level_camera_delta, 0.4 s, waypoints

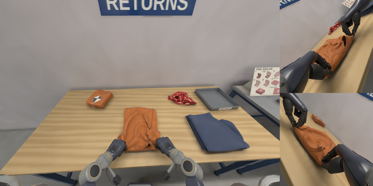R 115 653 239, -18 94 30, -47 -35 81, 0, tips 15 38 125, 24 48 125, 6 49 126, -10 43 56, -22 42 51. L -99 652 224, 17 94 30, -47 34 -81, 0, tips 16 -41 125, 25 -50 125, 6 -48 125, -10 -43 56, -22 -42 51. Base. Head 0 40. Camera 1507, 0 65 76, 100 0 0

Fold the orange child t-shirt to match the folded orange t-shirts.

R500499500501500500515t500492499i500518502m500517499r500498508l500498505 L500501501500500500514t499512499i500484501m500482500r500502507l501503506 B500500500 E500502
